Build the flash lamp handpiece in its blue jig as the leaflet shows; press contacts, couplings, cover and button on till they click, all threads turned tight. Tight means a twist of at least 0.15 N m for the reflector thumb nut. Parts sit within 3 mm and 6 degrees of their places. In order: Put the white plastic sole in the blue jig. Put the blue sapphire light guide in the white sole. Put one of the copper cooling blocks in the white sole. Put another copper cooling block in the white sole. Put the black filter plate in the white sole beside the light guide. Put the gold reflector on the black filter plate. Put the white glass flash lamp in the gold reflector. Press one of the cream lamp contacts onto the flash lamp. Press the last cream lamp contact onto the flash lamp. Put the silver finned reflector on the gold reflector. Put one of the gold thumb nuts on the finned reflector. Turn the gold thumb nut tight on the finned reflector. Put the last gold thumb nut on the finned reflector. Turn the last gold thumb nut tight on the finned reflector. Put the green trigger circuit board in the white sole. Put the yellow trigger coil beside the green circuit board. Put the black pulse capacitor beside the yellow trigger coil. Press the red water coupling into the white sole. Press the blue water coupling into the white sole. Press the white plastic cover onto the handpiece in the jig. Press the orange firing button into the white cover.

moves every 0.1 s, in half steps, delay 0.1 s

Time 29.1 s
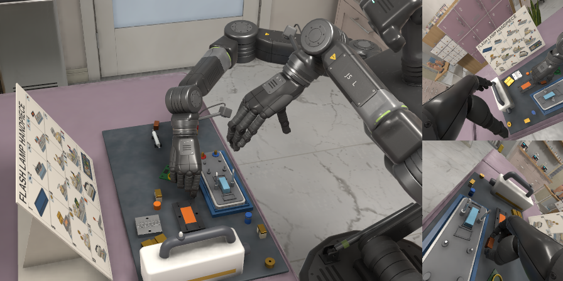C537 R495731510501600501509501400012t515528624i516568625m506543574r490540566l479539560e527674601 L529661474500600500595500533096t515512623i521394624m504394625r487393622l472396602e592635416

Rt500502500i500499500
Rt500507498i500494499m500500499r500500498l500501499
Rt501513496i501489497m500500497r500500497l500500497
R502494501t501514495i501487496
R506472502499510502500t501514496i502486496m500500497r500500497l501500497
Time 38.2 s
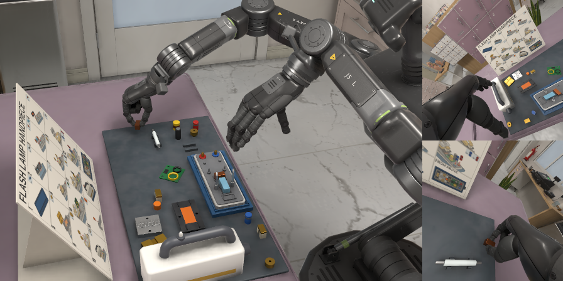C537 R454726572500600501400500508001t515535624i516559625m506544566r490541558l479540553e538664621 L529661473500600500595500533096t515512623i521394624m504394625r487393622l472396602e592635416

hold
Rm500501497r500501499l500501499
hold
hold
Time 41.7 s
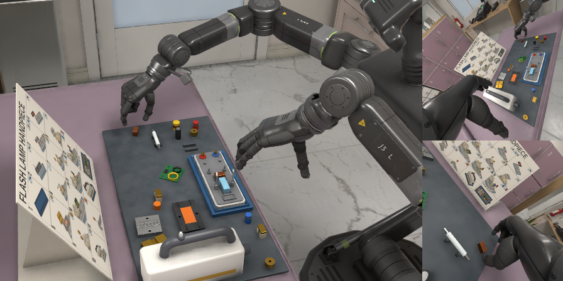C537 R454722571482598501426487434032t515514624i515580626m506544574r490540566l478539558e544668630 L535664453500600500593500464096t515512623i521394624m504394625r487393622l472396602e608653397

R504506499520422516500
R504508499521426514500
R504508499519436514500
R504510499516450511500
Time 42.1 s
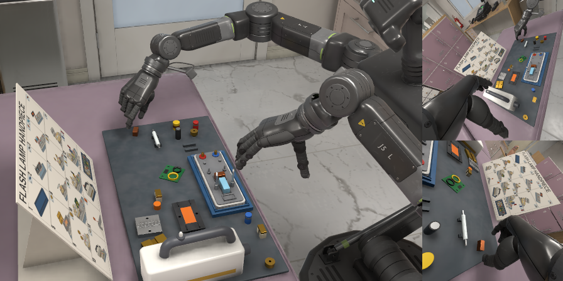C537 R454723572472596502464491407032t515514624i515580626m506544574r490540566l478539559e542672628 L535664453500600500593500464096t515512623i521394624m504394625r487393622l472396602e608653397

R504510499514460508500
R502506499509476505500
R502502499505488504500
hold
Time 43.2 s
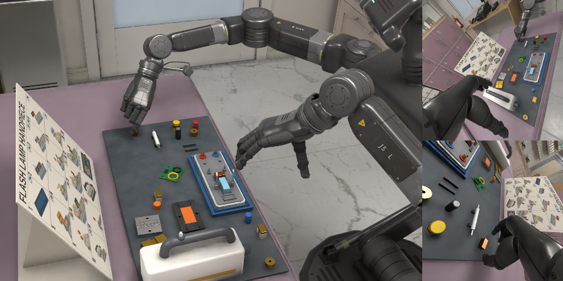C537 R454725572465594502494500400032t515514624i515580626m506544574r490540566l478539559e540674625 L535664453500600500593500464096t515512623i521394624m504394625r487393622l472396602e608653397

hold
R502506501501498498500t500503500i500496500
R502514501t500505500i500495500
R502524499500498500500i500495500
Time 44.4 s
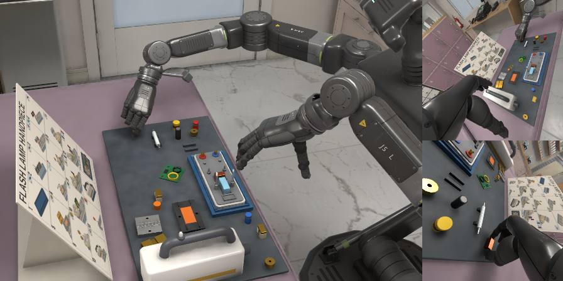C537 R454731572466594501496500400013t515526625i515565626m506544574r490540566l478539559e539677624 L535664453500600500593500464096t515512623i521394624m504394625r487393622l472396602e608653397

Rt500503499i501495498
Rt501508498i502490497m500500498r500500498l501500499
Rt501513496i502484495m500500497r500500497l501500497
Rt501515496m500500497
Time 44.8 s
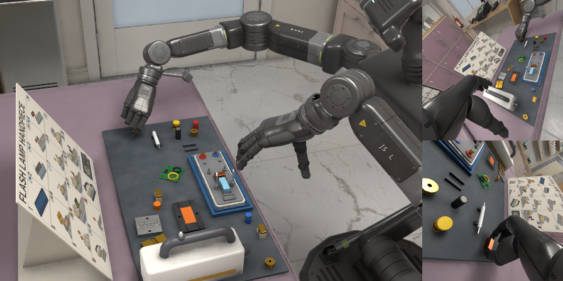C537 R454731572466594501496500400012t515527625i516563625m506544572r490540565l479539558e539677624 L535664453500600500593500464096t515512623i521394624m504394625r487393622l472396602e608653397

R502490499t501516496i502485496m500500497r500500497
R502464499m500500497r500500497l501500498
R506436493500502500500m500500497l501500498
R522424475499512498500m500500497r500500497l500500498
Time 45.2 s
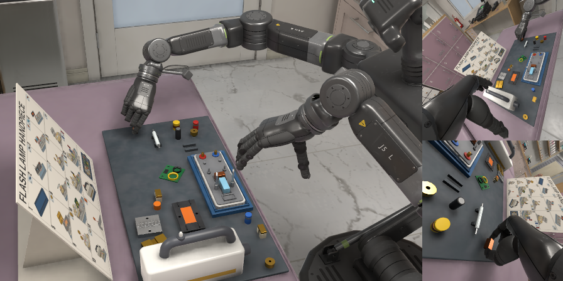C537 R454725571466594501495500400011t515527624i515562626m506544569r490540561l479540555e540675624 L535664453500600500593500464096t515512623i521394624m504394625r487393622l472396602e608653397

R543430452499524496500m500500497r500500497l500500498
R564450426499534496500e517462519
R577466409499542496500m500500497r500501497l500501498
R586476401498546493500
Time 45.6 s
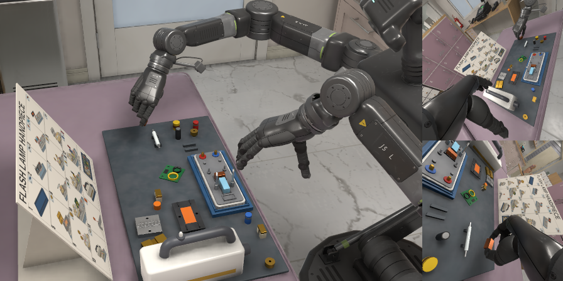C537 R463715561469595507478500402011t515527625i515563626m506544566r490540559l479540553e542670628 L535664453500600500593500464096t515512623i521394624m504394625r487393622l472396602e608653397

R587478397498548493500
R586480399497548495500m500501498r499501499l500501499
R586478399499548498500e468466452
R586478399501548498500e457460430 L502496501
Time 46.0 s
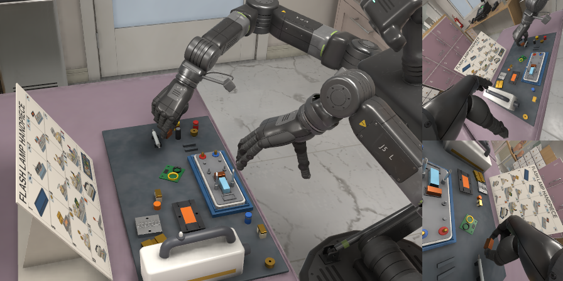C537 R483711539477596516445500417012t515527625i515563626m506545563r490541557l478541552e540662623 L535664453500600500593500464096t515512623i521394624m504394625r487393622l472396602e608653397

R584478401502548499500t502515496r500502499e451456407
R584480401502550499500e449458386
R586478399502550501500e453456364
R586480399503548503500e461456348
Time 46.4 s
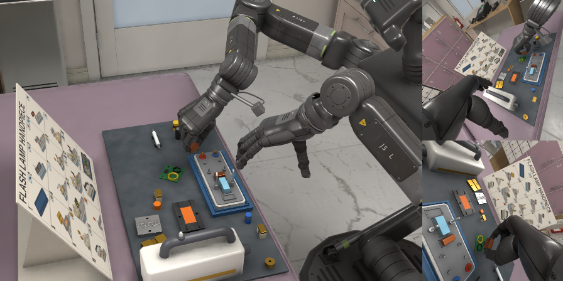C537 R500708520484596524420502440012t515527624i515563626m507545563r490543556l478541551e530653602 L535664453500600500593500464096t515512623i521394624m504394625r487393622l472396602e608653397

R583482403505546504500e475458344
R577496409505544504500e486476342
R567514423505538504500e496494358
R545542450503524503500e499512400
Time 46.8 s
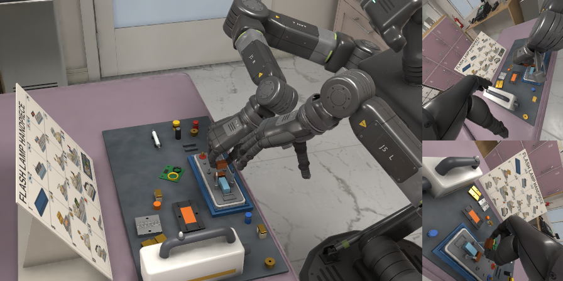C537 R515707502489594531406500466012t515527624i515563626m507545563r490543556l478541551e527647572 L535664452500600500593500464096t515512623i521394624m504394625r487393622l472396602e608653397

R523564477502512501500
R507566496
R502556501 L501498504
R502530501500500500500
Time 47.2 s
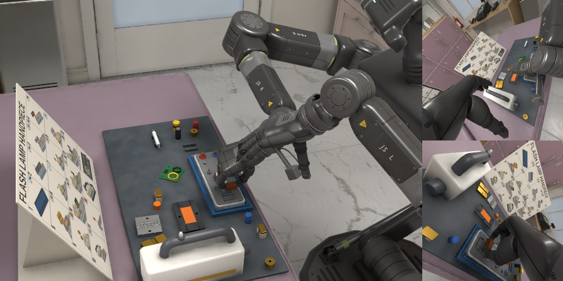C537 R518719498491594533404501471012t515527624i515563626m507545563r490543556l478541551e526653564 L535664453500600500593500464096t515512623i521394624m504394625r487393622l472396602e608653397

hold
R501498502
hold
hold
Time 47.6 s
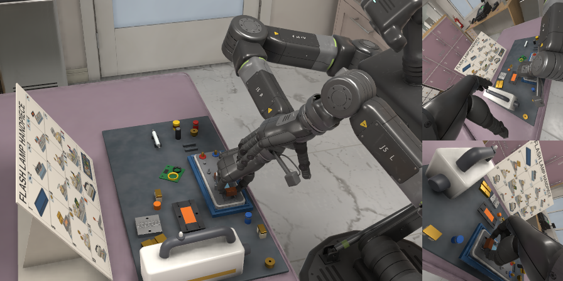C537 R518721498491594533404501471012t515527624i515563626m507545563r490543556l478541551e526654564 L535664452500600500593500464096t515512623i521394624m504394625r487393622l472396602e608653397

hold
hold
R501498502
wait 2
R499498502498500499500
R497500503496500499500
R497502503494500498500
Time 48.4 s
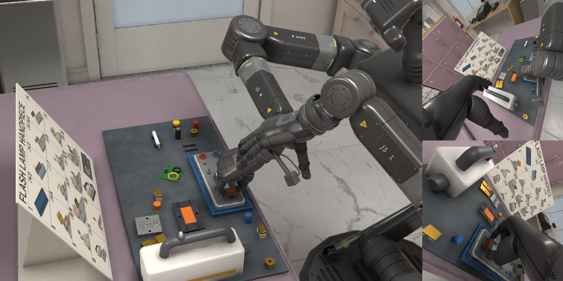C537 R518721498491594532404501471012t515527624i515563626m507545563r490543556l478541551e526655564 L535664452500600500593500464096t515512623i521394624m504394625r487393622l472396602e608653397

R499504502
R501506502
R501508502
R501508502
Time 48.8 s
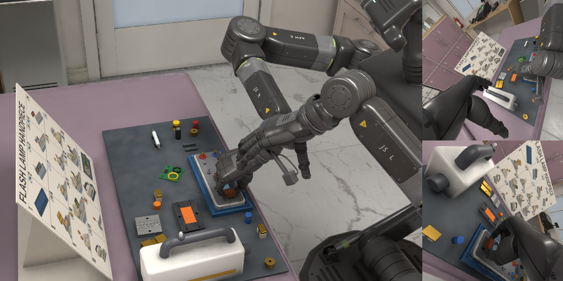C537 R518723498492595531404501471012t515527624i515563626m507545563r490543556l478541551e525656565 L535664452500600500593500464096t515512623i521394624m504394625r487393622l472396602e608653397

R501506502
R501504502
R501502502
hold
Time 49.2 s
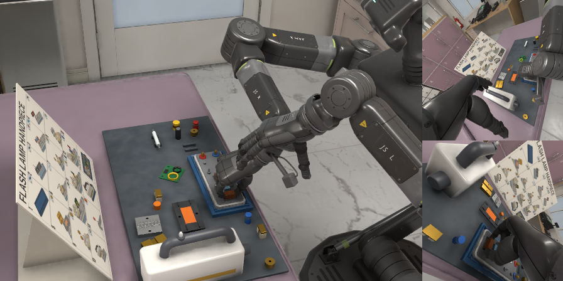C537 R518724498491595531404501471012t515527624i515563626m507545563r490543556l478541551e525656565 L535664452500600500593500464096t515512623i521394624m504394625r487393622l472396602e608653397

hold
R501500502500498500500t500507499i501492498
Rt500501500i500499500
Rt500499500i500501500
Rt500499500i500502500
Rt500498500i500502500
Rt500498500i499503500
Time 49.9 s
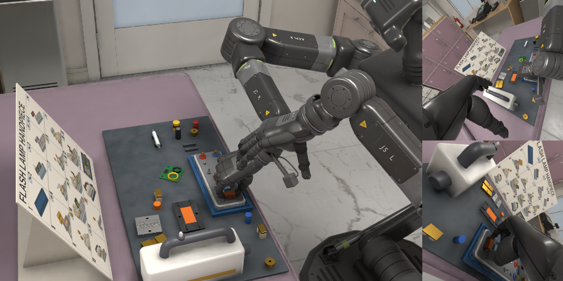C537 R518724498491595531404501470015t515525625i515565626m507545563r490543556l478541551e525657565 L535664452500600500593500464096t515512623i521394624m504394625r487393622l472396602e608653397

R501498502t500492499i500511499m500498503r500498503l500499502
R504492501t500488500i500517499m500499503r500497504l501498505
R498468499498502499500t500484500i501520499m500499508r500498506l500499504
R485448496492502500500t500485500i500515500m500499507e503476518
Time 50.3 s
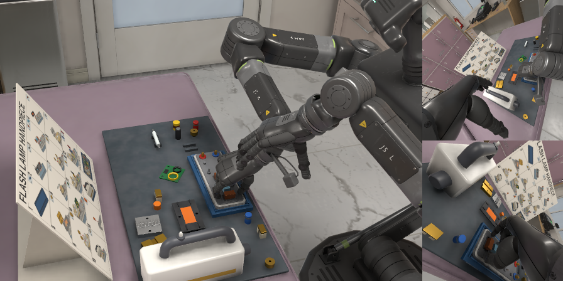C537 R518722498491595530404501471034t515513625i515581625m507544566r490540560l478540555e525656565 L535664452500600500593500464096t515512623i521394624m504394625r487393622l472396602e608653397

R447456483472500494500t500492500i500507500m500500507r500500502l500500502e498492543
R413484470455500490500r500500502e492526560
R396510465449500488500m500500502r500500502e488552559
R401524466451500489500m500500501r500500502l500500502e490560545
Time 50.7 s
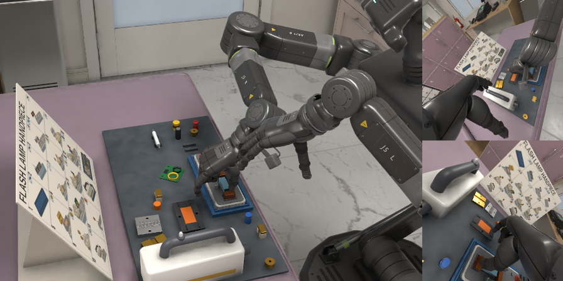C537 R506717493496599511404500471046t515505625i515588625m507544573r490540563l478540557e525656572 L535664452500600500593500464096t515512623i521394624m504394625r487393622l472396602e608653397

R430538476465500492500r500500502e492556529
R462538487478500496500r500500502e496542513
R488528497l501500501
R498510499
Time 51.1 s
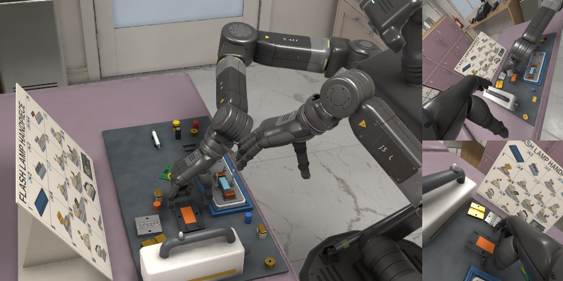C537 R494725488502599490404499471045t515505625i515588625m507544574r490540566l478540559e523666579 L535664452500600500593500464096t515512623i521394624m504394625r487393622l472396602e608653397

hold
hold
Rl500499500
R499502502t500499500i500499500
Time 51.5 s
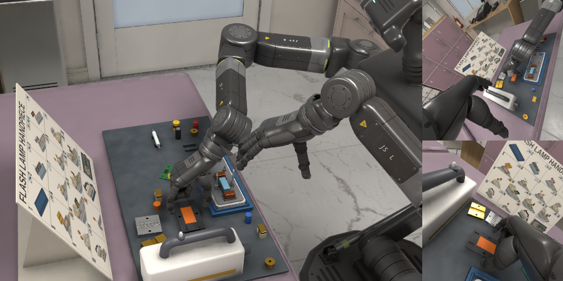C537 R494725488502599489404499471045t515505625i515588625m507544574r490540566l479539559e523667579 L535664452500600500593500464096t515512623i521394624m504394625r487393622l472396602e608653397

R499510502t500504500i500494500r500500499
R499524502t500501500i500498500r500500501
R500534500t500502500i500497500r500500501
R502532501i500502500
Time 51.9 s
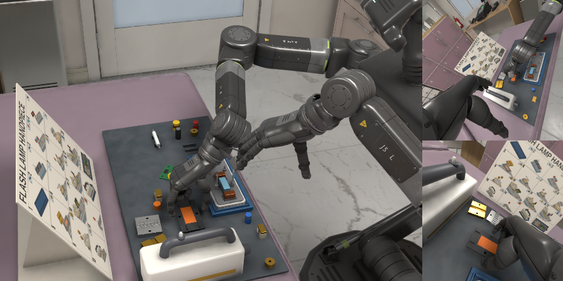C537 R493730488502599490404499471042t515507625i515585625m507544574r490540566l479539559e523669579 L535664452500600500593500464096t515512623i521394624m504394625r487393622l472396602e608653397

hold
hold
R501504502
hold
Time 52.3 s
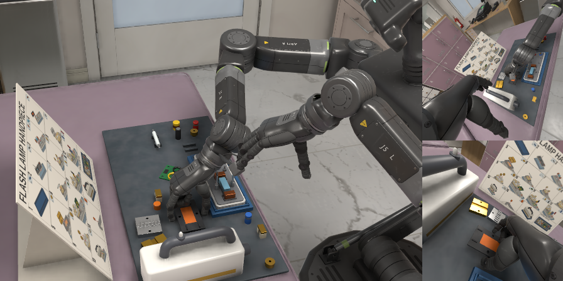C537 R493731487502599489404499471042t515507625i515586625m507544574r490540567l479539559e523670578 L535664452500600500593500464096t515512623i521394624m504394625r487393622l472396602e608653397

R501502502t500502500i500497500
R501498502t500504500i500495500
R501496502499500502500i500495500
R501494502i500495500
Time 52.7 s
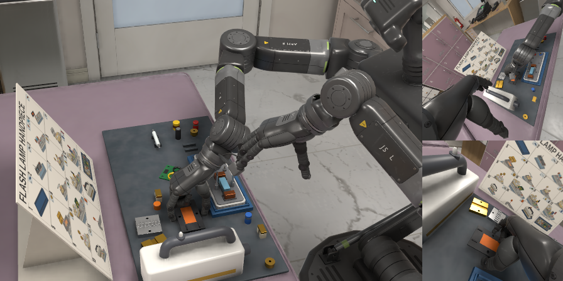C537 R493731487502599490404499471039t515508624i515582625m507544574r490540567l479539559e523670578 L535664452500600500593500464096t515512623i521394624m504394625r487393622l472396602e608653397

Rt500504500i500495500
Rt500504500i500495500
Rt501500500i500499500r500500499
Rt501505500i501495500m500500499
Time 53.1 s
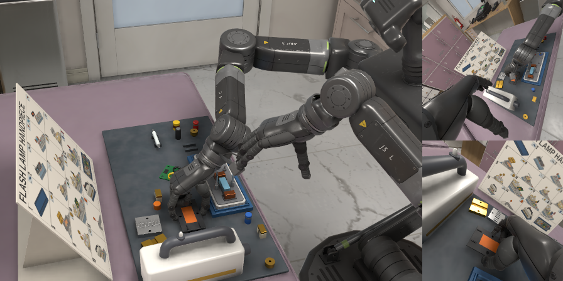C537 R493731488501599489404498471035t515511625i515579625m507544574r490540567l479539559e523670579 L535664452500600500593500464096t515512623i521394624m504394625r487393622l472396602e608653397

Rt501509499i501491499m500500497r500500497l501501498
Rt500512499i501489499r500500497
R501492502m500500497r500500497l501501497
R501466502t500513499i501487498m500500497r500500497
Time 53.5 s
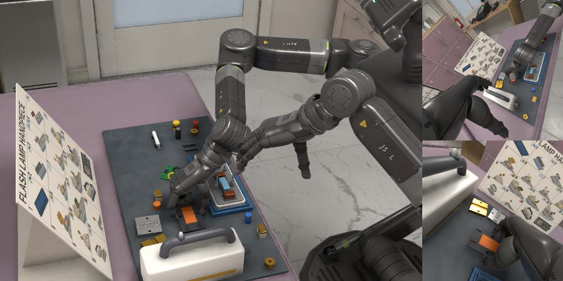C537 R493731488501599489404498471034t515512624i515578626m507544571r490540564l479540557e523670579 L535664452500600500593500464096t515512623i521394624m504394625r487393622l472396602e608653397

R507436506m500500497r500500497l500500498e503464505
R521412520m500500497r500500497l500500498e506450522
R541404538e510448540
R559414556m500500497r500501497l500501498e514456556
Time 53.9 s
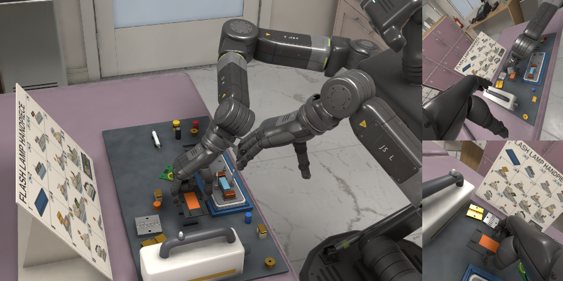C537 R497716491501599489404498471034t515512624i515577625m507544567r490540560l479540554e524662583 L535664452500600500593500464096t515512623i521394624m504394625r487393622l472396602e608653397

R569436565e516466561
R569468567e517478559
R564494561m500501498r500501498l500501498e513498549
R551512547e510506540
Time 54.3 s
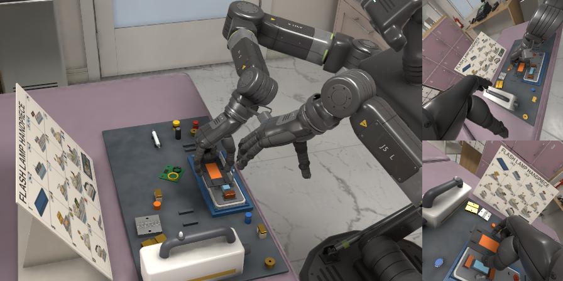C537 R510708504500599489404497471034t515512624i515577625m507544565r490541558l479541553e527657595 L535664453500600500593500464096t515512623i521394624m504394625r487393622l472396602e608653397

R538516535
R521510520m500501499r499501499
hold
hold
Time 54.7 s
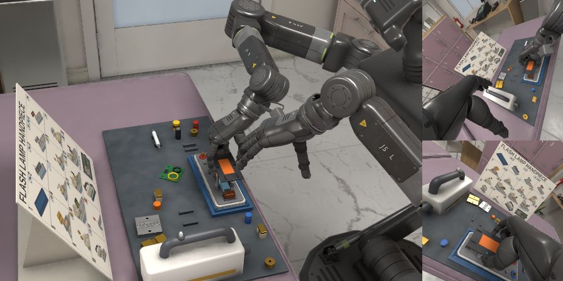C537 R515710508501599489404498471035t515512624i515577625m507545563r490542556l478542551e528658600 L535664453500600500593500464096t515512623i521394624m504394625r487393622l472396602e608653397

hold
R502498501501500498500
hold
R500500500498500499500
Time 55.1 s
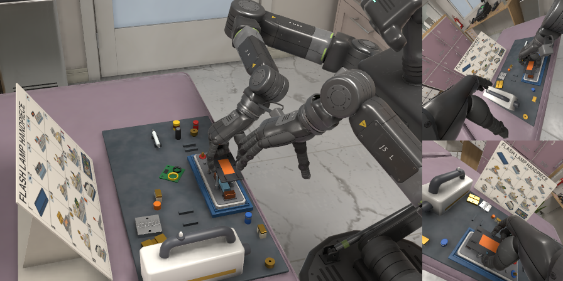C537 R515710508502599489404499471035t515512624i515577625m507545563r490542556l478542551e528658600 L535664453500600500593500464096t515512623i521394624m504394625r487393622l472396602e608653397

R498502501494500498500
R498506501
R499506502
R502508501
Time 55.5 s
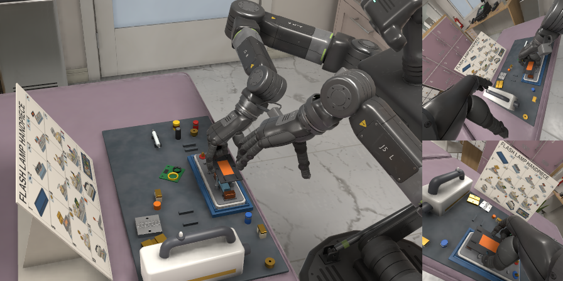C537 R514712508503599487404499471035t515512624i515577625m507545563r490542556l478542551e528659601 L535664453500600500593500464096t515512623i521394624m504394625r487393622l472396602e608653397

R502510501
R501512502
R501510502
R501510502
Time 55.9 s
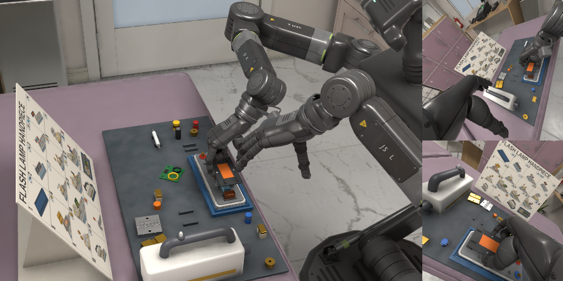C537 R514714508503599487404499471035t515512624i515577625m507545563r490542556l478542551e528661601 L535664452500600500593500464096t515512623i521394624m504394625r487393622l472396602e608653397

R502510501
R502510501
R502510501
R502510501
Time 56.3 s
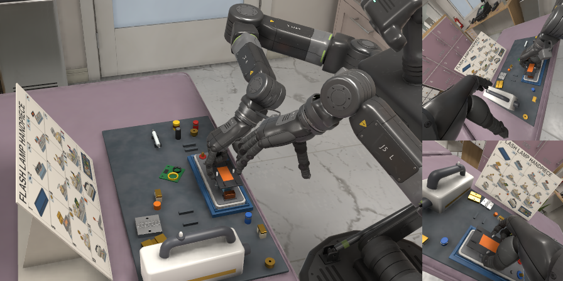C537 R514716508503599487404499471035t515511624i515577625m507545563r490542556l478542551e528662600 L535664452500600500593500464096t515512623i521394624m504394625r487393622l472396602e608653397

R502510501
R501508502
R499508502
R500510500
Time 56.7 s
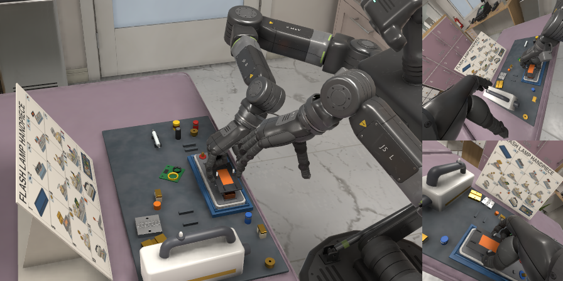C537 R514719508503599487404499471035t515511624i515577625m507545563r490542556l478542551e528663600 L535664452500600500593500464096t515512623i521394624m504394625r487393622l472396602e608653397

R502510501
R502510501
R501508502
R502510501
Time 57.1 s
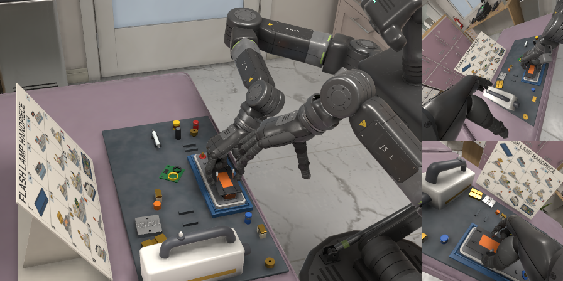C537 R514721508503599487404499471035t515511624i515577625m507545563r490542556l478542551e527665600 L535664453500600500593500464096t515512623i521394624m504394625r487393622l472396602e608653397

R502508501
R502506501
hold
hold
Rt501510499i501491499
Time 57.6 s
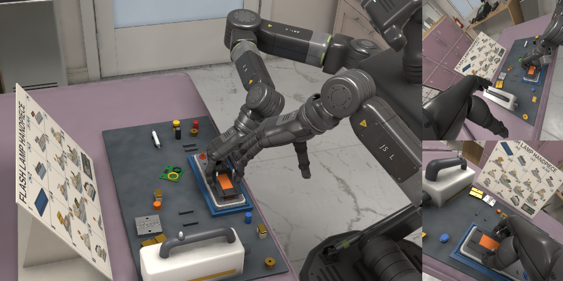C537 R514722508503599487404499471035t515511624i515578625m507545563r490542556l478542551e527666600 L535664453500600500593500464096t515512623i521394624m504394625r487393622l472396602e608653397

Rt500503500i500497500
Rt500499500i500501500
Rt500499500i500501500
Rt500498500i500502500
Rt500498500i500502500
R504496501t500495500i500507500m500499502r500499501l500499501
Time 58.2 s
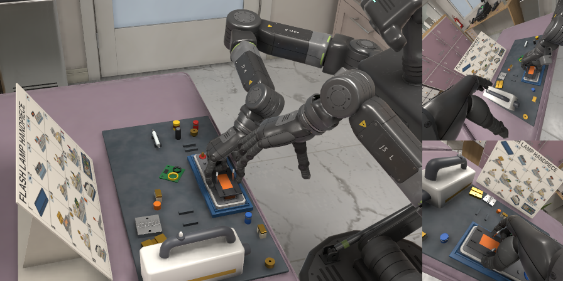C537 R514723508503599487404499471038t515509624i515580625m507545563r490542556l478542551e527666600 L535664452500600500593500464096t515512623i521394624m504394625r487393622l472396602e608653397

R506488502t500490500i500512500m500499505r500497503l500498504
R504462501t500490500i500513500m500500506r500499506l500499503e503472503
R500434500499500502500t500494500m500500506r500499505l501498503
R491420489499498502500m500500505l501499504
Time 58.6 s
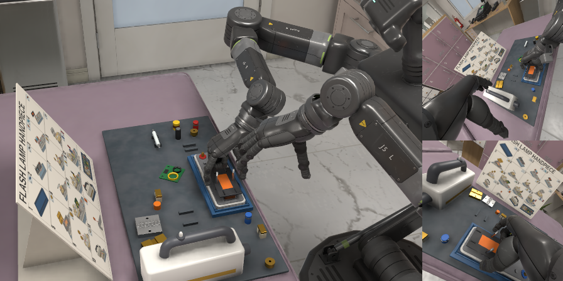C537 R515716508502599487404498471055t515499624i515594625m507545569r490540561l478540555e528661600 L535664453500600500593500464096t515512623i521394624m504394625r487393622l472396602e608653397

R478426473502496501500m500499505r500500502l501499504
R457454446506492502500r500500502
R438484423508488502500r500500502
R424510406507484504500r500500502l500500501e480506407
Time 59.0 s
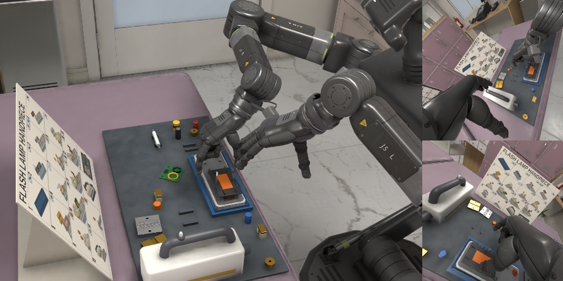C537 R507707499502600490406499467055t514499624i515594625m507544574r490540564l479539559e526657591 L535664453500600500593500464096t515512623i521394624m504394625r487393622l472396602e608653397

R419518403505482504500r500500502e484510402
R421522403505484504500e489516397
R421522403507484504500e495524391
R423524404507484504500e503528387
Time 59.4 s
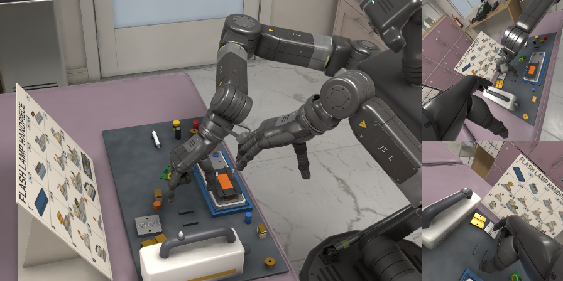C537 R491711479502600496410500456055t514499624i515594625m507544574r490540566l478539559e524660571 L535664452500600500593500464096t515512623i521394624m504394625r487393622l472396602e608653397

R425530411505484504500e509536386
R439542427503488505500e513542402
R456554448503492505500e515544425
R480556476501496504500e509540459
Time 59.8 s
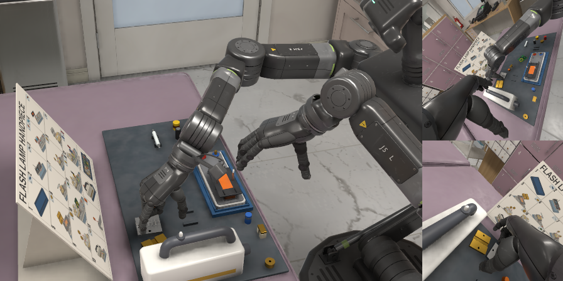C537 R478719463501600500415501448055t514499624i515594625m507544574r490540566l478539559e526666552 L535664452500600500593500464096t515512623i521394624m504394625r487393622l472396602e608653397

R491552493499498502500e503534482
R499530502
hold
R501498502
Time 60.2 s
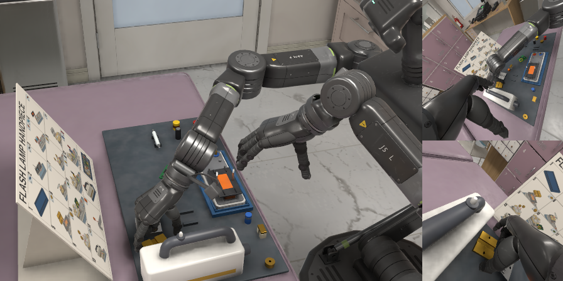C537 R477726462500600500415500447055t514499624i515594625m507544574r490540566l478539559e527671550 L535664452500600500593500464096t515512623i521394624m504394625r487393622l472396602e608653397

hold
hold
R501508502t500504500i500495500
R501516504
R501522504t500504500i500495500
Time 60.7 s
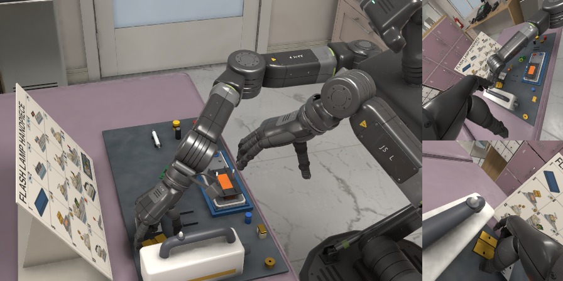C537 R477728462500600500415500447052t515501625i515592625m507544574r490540566l478539559e527672550 L535664452500600500593500464096t515512623i521394624m504394625r487393622l472396602e608653397

R501520502t500504500i500495500
R503512503t500504500i500495500
R503502503500498500500t500504500i500495500
Rt500504500i500495500
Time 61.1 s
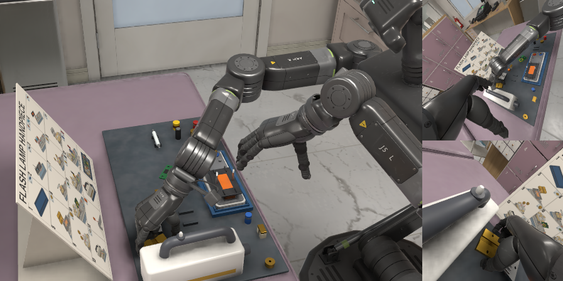C537 R477731463500600500415500447044t515505625i515586625m507544574r490540566l478539559e527673550 L535664452500600500593500464096t515512623i521394624m504394625r487393622l472396602e608653397

Rt500504500i500495500
Rt500504500i500495500
R502498501t500503500i500500499
Rt500504500i500501500
